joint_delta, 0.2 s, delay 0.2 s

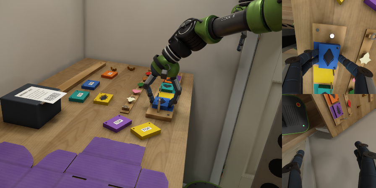R joints 2 -42 136 -1 -110 -2, 230 -225 207, 41 0 -91, 91 0 41, 126, tips 0 -75 146, 12 74 147, -12 74 147. L joints -18 -33 101 -38 -43 -116, 265 207 34, -1 0 -100, 92 40 -1, 45, tips 0 30 145, 12 -32 146, -12 -32 146. Torso joints 816. Base. Camera -105 880 373, 52 -76 -39, -80 -59 9

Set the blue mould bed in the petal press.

Ri500500500m500500500 L501502493497504504504t500503500i500497500m500497500 B500500500
